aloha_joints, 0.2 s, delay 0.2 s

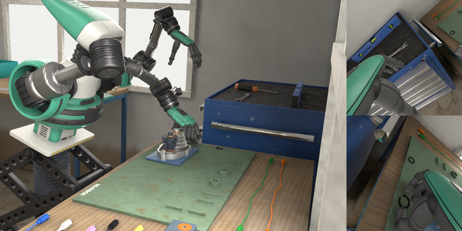R joints 134 6 -111 105 75 -76 109, 498 83 5, -1 0 -100, 99 -13 -1, 19, tips 17 23 106, 17 70 108, 6 44 74, -10 40 66, -22 39 59. L joints 56 93 16 125 103 -102 37, 380 330 266, 0 0 -100, -100 0 0, 96, tips 15 12 123, 21 -106 124, 4 -106 125, -13 -107 122, -28 -104 102. Torso joints 119. Base. Camera 962 -1169 422, -37 90 -23, 92 39 5
[0.973, 1.629, 0.282, 2.179, 1.796, -1.784, 0.640, 1.00, 0.015, 0.012, 0.123, 0.021, -0.106, 0.124, 0.004, -0.106, 0.125, -0.013, -0.107, 0.122, -0.028, -0.104, 0.102, 2.332, 0.108, -1.943, 1.834, 1.303, -1.321, 1.901, 0.19, 0.017, 0.023, 0.106, 0.017, 0.070, 0.108, 0.006, 0.044, 0.074, -0.010, 0.040, 0.066, -0.022, 0.039, 0.059, 0.119, 0.000, 0.000, 0.000]

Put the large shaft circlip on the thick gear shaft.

[0.972, 1.630, 0.281, 2.178, 1.796, -1.783, 0.639, 1.00, 0.015, 0.012, 0.123, 0.021, -0.106, 0.124, 0.004, -0.106, 0.125, -0.013, -0.107, 0.122, -0.028, -0.104, 0.102, 2.325, 0.106, -1.947, 1.833, 1.296, -1.318, 1.906, 0.11, 0.017, 0.028, 0.106, 0.017, 0.063, 0.108, 0.006, 0.044, 0.074, -0.010, 0.041, 0.066, -0.022, 0.039, 0.059, 0.119, 0.000, 0.000, 0.000]
